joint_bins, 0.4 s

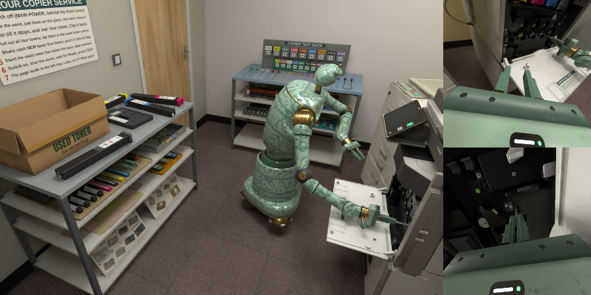R joints 31 30 -4 65 -8 20 -62, 702 -450 598, 100 0 -2, -2 1 -100, 4. L joints 80 35 -103 124 -5 -66 -75, 529 -8 675, 73 -59 -35, -63 -78 0, 28. Torso joints 94. Base. Camera 330 -1739 1629, -36 79 -50, 91 41 0

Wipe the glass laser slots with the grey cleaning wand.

162 123 113 88 121 140 127 0 128 128 128 128 128 128 128 64 128 128 128 128
